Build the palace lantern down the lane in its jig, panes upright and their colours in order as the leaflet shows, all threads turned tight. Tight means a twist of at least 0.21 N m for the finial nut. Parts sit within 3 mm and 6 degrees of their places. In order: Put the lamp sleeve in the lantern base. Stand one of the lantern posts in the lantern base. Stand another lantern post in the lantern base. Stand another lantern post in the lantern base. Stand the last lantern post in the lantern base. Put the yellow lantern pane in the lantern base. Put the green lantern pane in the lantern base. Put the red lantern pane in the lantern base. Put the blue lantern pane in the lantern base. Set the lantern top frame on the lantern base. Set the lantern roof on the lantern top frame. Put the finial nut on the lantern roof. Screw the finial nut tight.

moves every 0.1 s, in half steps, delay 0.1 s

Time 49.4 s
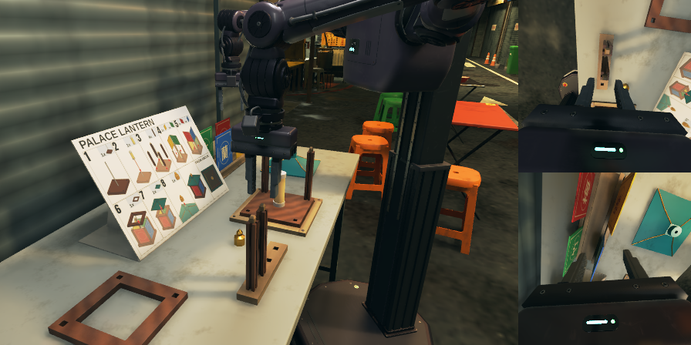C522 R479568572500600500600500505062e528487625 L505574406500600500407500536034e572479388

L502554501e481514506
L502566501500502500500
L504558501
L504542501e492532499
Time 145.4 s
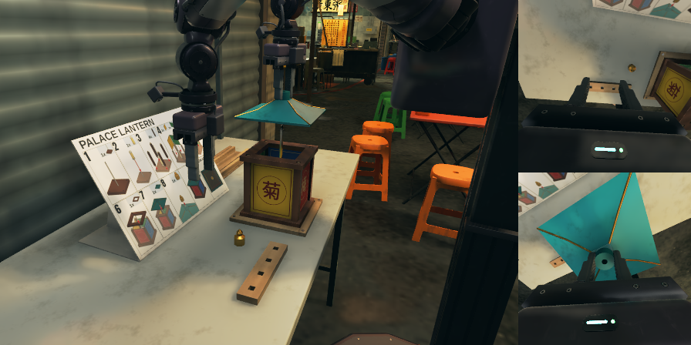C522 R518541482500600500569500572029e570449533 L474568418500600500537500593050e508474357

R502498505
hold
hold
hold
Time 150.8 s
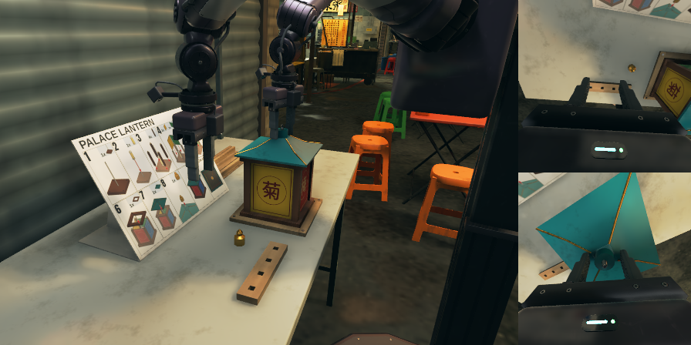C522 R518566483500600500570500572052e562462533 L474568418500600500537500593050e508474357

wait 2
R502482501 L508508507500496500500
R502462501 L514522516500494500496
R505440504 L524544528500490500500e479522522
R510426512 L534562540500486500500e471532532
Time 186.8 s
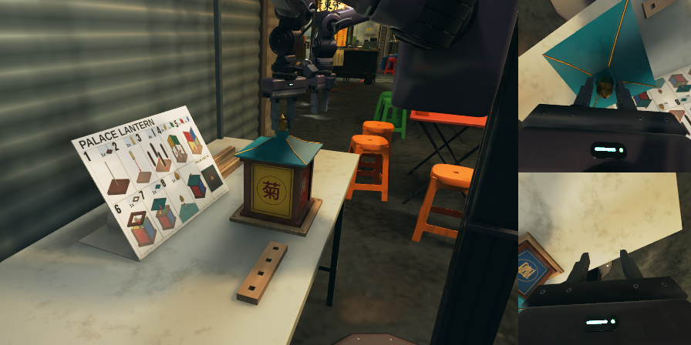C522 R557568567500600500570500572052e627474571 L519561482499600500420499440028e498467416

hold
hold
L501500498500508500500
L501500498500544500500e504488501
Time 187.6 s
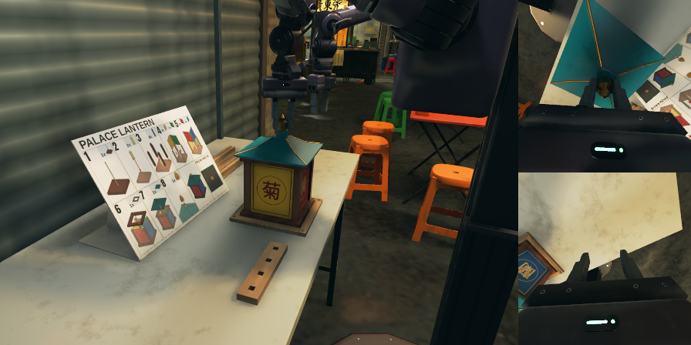C522 R557568567500600500570500572052e627474571 L518561482499600500401499510027e500462416

L501500496500606500500
L501500496500606500500e514476509
L501500496500606500500
L501500496500606500500
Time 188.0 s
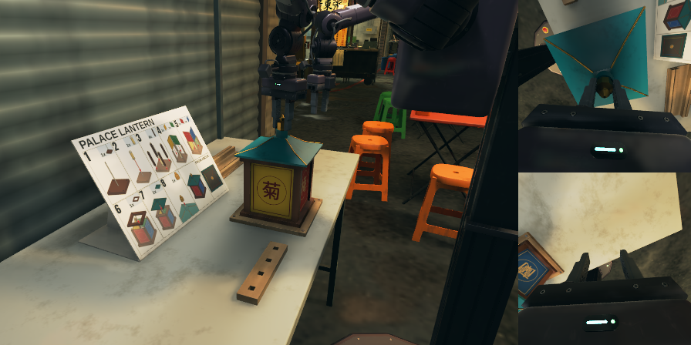C522 R557568567500600500570500572052e627474571 L518561482500600500439499580027e503457417

L501500496499606502500e519476513
L501500496499606502500
L501500496499606502500
L501500496499606502500e521476514
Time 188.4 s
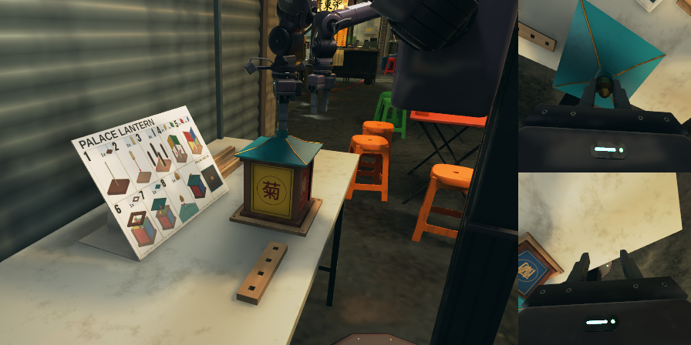C522 R557568567500600500570500572052e627474571 L518561483500600501517500598027e507452418

L501500496499606502500
L501500496499606502500
L501500496499606502500e524476517
L501500496499604502500
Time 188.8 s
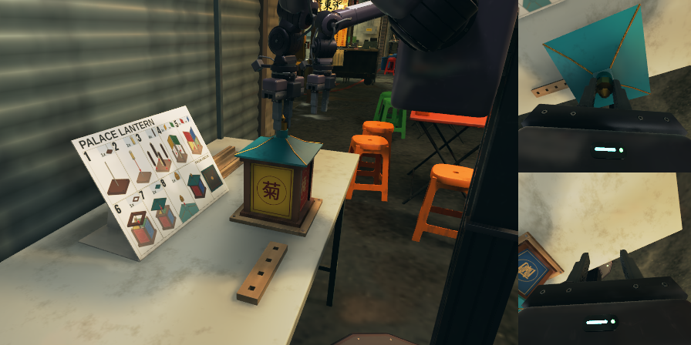C522 R557568567500600500570500572052e627474571 L518561483500600501584499555027e512446421

L501500496499606502500e516488514
L501500496499606502500e509496510
L501500496499608502500e500502506
L499500496499608502500
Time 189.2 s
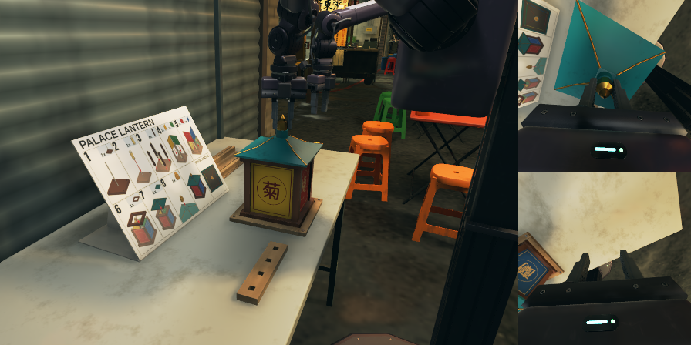C522 R557568567500600500570500572052e627474571 L519561483500600500598500478027e513444421

L499500496501602503500e501502504
L501500496501566503500
hold
L501500498500506500500
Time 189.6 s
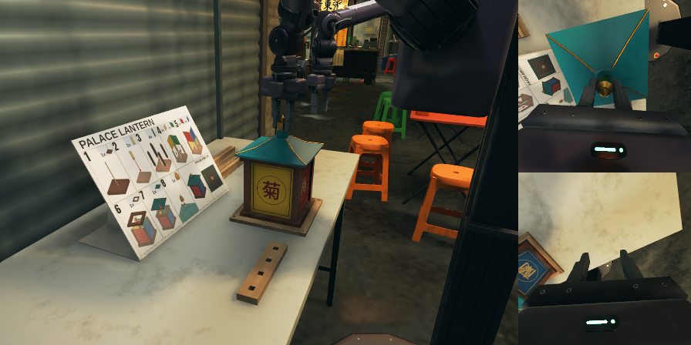C522 R557568567500600500570500572052e627474571 L518561482500600500577500436027e514444422

hold
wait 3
L501500498500502500515
hold
hold
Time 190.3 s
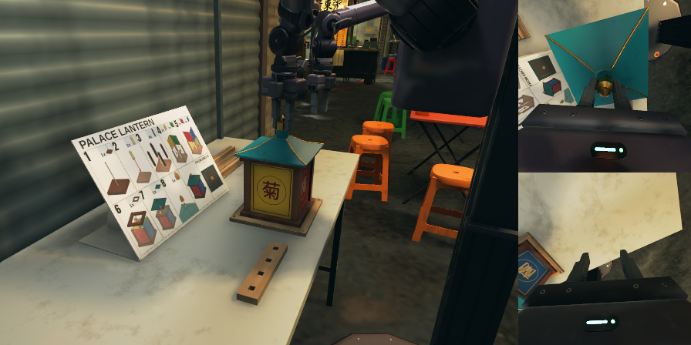C522 R557568567500600500570500572052e627474571 L518561482500600500576500435027e514444422

hold
L501500496
hold
L501492496
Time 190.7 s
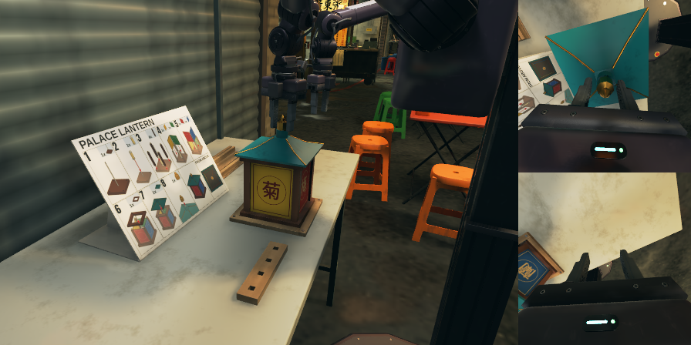C522 R557568567500600500570500572052e627474571 L518561482500600500576500435042e514444422

L501478496
L501464496
L501450496
L501436496
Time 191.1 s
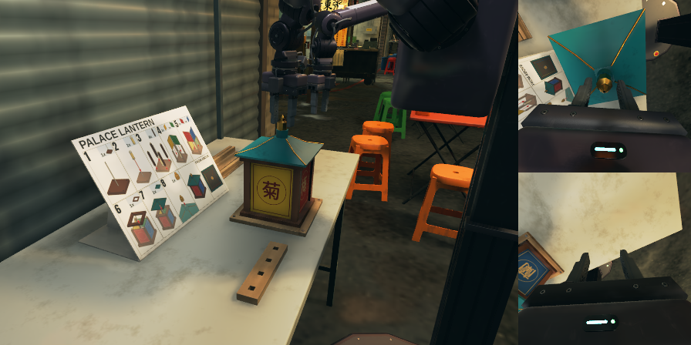C522 R557568567500600500570500572052e627474571 L518556482500600500576500435042e516440418

L501426498
L501432496
L501452496
L501472498
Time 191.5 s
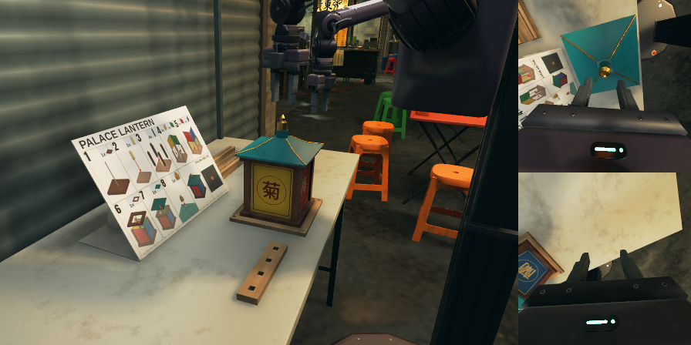C522 R557568567500600500570500572052e627474571 L519541482500600500576501435042e520435412

hold
hold
L501500496
hold
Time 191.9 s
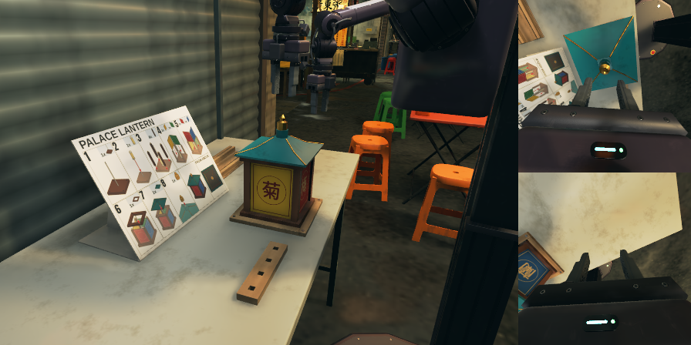C522 R557568567500600500570500572052e627474571 L518539482500600500576500435042e520434412

hold
hold
hold
hold
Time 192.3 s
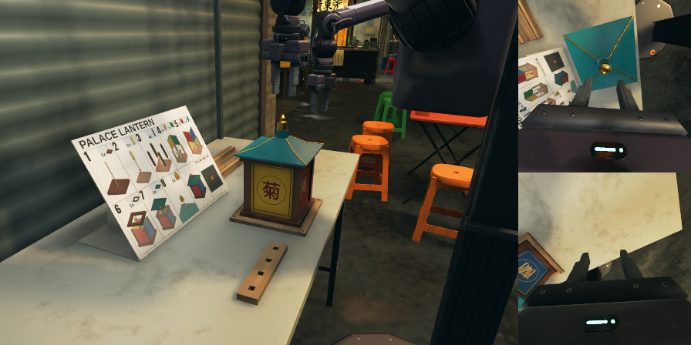C522 R557568567500600500570500572052e627474571 L519539482500600500576500435042e520434412

hold
hold
hold
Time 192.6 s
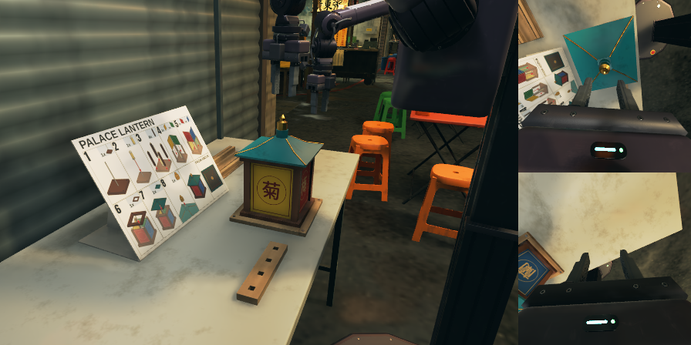C522 R557568567500600500570500572052e627474571 L518539482500600500576500435042e520434412

hold
hold
hold
L501498496
done
